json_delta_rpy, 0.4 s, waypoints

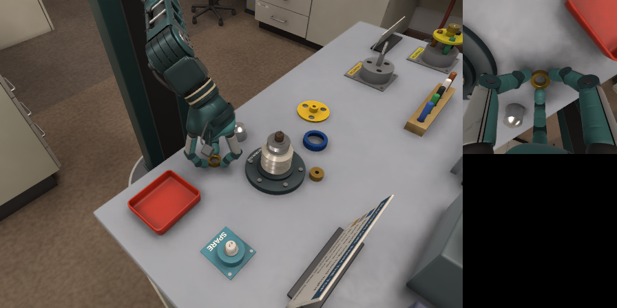R 456 -124 16, 0 0 -100, -93 -37 0, 30, tips 0 -24 153, 21 12 152, -20 11 152. Base. Camera 831 -360 516, -53 40 -74, 62 79 -2

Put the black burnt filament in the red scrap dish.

{"arm": {"position": {"x": 6.6, "y": 6.0, "z": 107.0}, "rotation": {"roll": -0.1, "pitch": -0.3, "yaw": 0.6}, "grip": 0.27, "thumb": {"thumb_x": 0.0, "thumb_y": -4.2, "thumb_z": 0.0}, "index": {"index_x": 3.4, "index_y": 1.6, "index_z": 0.1}, "middle": {"middle_x": -4.4, "middle_y": 2.8, "middle_z": 0.0}}, "base": {"forward": 0.1, "left": 0.0, "turn_left": 0.0}}
